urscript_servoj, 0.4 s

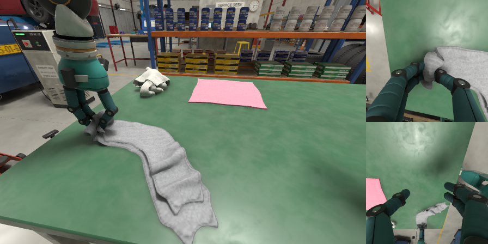R joints 80 84 -63 116 106 -80 -133, 402 -256 1000, -1 20 -98, -100 -5 0, 69, tips 0 -44 145, 12 43 147, -12 43 147. L joints 96 65 -102 106 -92 69 -27, 442 261 857, -1 14 -99, 3 -99 -14, 2, tips 0 14 146, 12 -5 148, -12 -5 147. Torso joints 477. Base. Head 9 34. Camera 195 13 1048, 82 12 -57, 15 -99 0
servoj([1.4031, 1.4679, -1.0983, 2.0193, 1.8572, -1.4017, -2.3238]) # right
rq_move(115) # right
set_thumb([0.000, -0.044, 0.145]) # right
set_index([0.012, 0.043, 0.147]) # right
set_middle([-0.012, 0.043, 0.147]) # right
servoj([1.6707, 1.1265, -1.7852, 1.8478, -1.6018, 1.1956, -0.4762]) # left
rq_move(251) # left
set_thumb([0.000, 0.014, 0.146]) # left
set_index([0.012, -0.005, 0.148]) # left
set_middle([-0.012, -0.005, 0.147]) # left
set_torso([0.477])
set_base([0.000, 0.000, 0.0000])
set_head([0.1497, 0.6009])

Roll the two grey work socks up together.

servoj([1.4017, 1.4664, -1.0993, 2.0180, 1.8568, -1.4010, -2.3245]) # right
rq_move(114) # right
servoj([1.7565, 0.9746, -1.8463, 1.8173, -1.6250, 1.3603, -0.3425]) # left
rq_move(255) # left
set_thumb([0.000, -0.011, 0.133]) # left
set_index([0.012, 0.015, 0.137]) # left
set_middle([-0.012, 0.014, 0.137]) # left
set_head([0.1474, 0.6031])
